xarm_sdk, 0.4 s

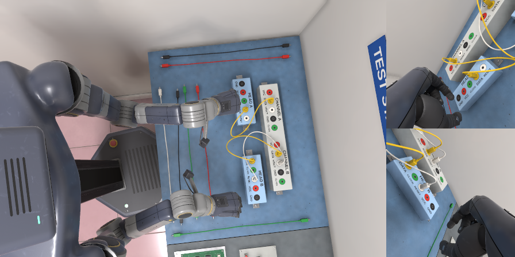R 440 -205 944, 18 -43 -89, 98 8 16, 13, tips 15 27 125, 15 66 125, 6 44 74, -10 41 66, -21 39 59. L 507 148 967, 9 39 -92, -98 18 -2, 12, tips 14 -28 125, 15 -66 125, 7 -43 74, -10 -41 65, -21 -39 59. Base. Camera 349 -27 2012, 2 11 -99, 97 -23 0
right.set_servo_cartesian([439.7, -204.7, 943.9, 169.9, 25.7, 90.0])
right.set_gripper_position(111)
right.move_thumb(14.7, 27.4, 124.5)
right.move_index(15.4, 66.4, 125.1)
right.move_middle(6.1, 43.5, 74.1)
right.move_ring(-10.1, 40.5, 65.9)
right.move_little(-21.5, 39.1, 59.4)
left.set_servo_cartesian([506.9, 148.2, 966.9, -178.9, 23.2, -99.9])
left.set_gripper_position(108)
left.move_thumb(14.5, -27.5, 124.9)
left.move_index(15.0, -66.0, 125.4)
left.move_middle(6.5, -43.4, 73.9)
left.move_ring(-9.9, -40.6, 65.5)
left.move_little(-21.4, -39.3, 59.5)
base.move(0.0, 0.0, 0.0)

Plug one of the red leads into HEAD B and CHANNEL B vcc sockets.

right.set_servo_cartesian([406.7, -212.0, 921.1, 174.1, 39.5, 85.4])
right.set_gripper_position(110)
right.move_thumb(14.6, 27.1, 124.4)
right.move_index(14.9, 66.0, 125.0)
right.move_middle(6.0, 43.6, 74.3)
right.move_ring(-10.1, 40.6, 65.5)
right.move_little(-20.8, 38.8, 59.4)
left.set_servo_cartesian([463.2, 197.7, 936.1, -179.4, 37.8, -98.2])
left.set_gripper_position(110)
left.move_thumb(14.5, -27.7, 124.9)
left.move_index(14.9, -66.1, 125.4)
left.move_middle(6.5, -43.0, 73.4)
left.move_ring(-9.9, -40.6, 65.7)
left.move_little(-20.7, -39.3, 58.6)
base.move(0.1, -0.1, 0.0)
